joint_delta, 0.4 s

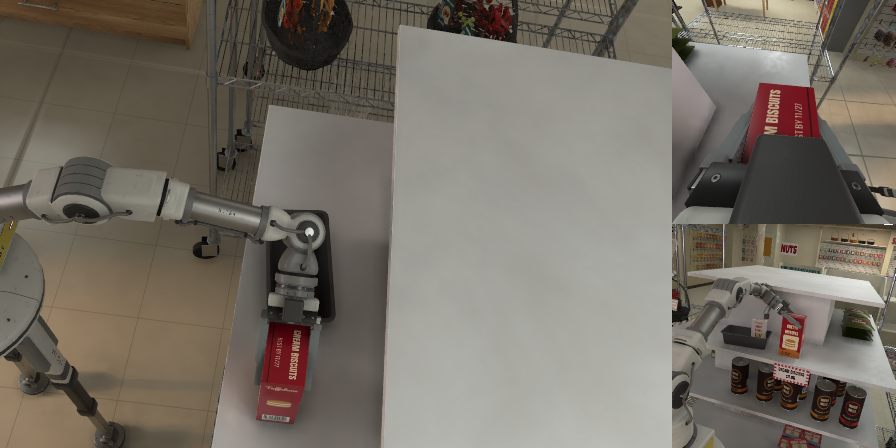R joints -1 55 0 48 -61 84 102, 675 -199 1303, 0 -87 -50, -100 -1 0, 69. Torso joints 475. Camera 637 -593 2410, 8 54 -84, 99 8 14

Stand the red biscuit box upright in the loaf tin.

R487464500463507529435489
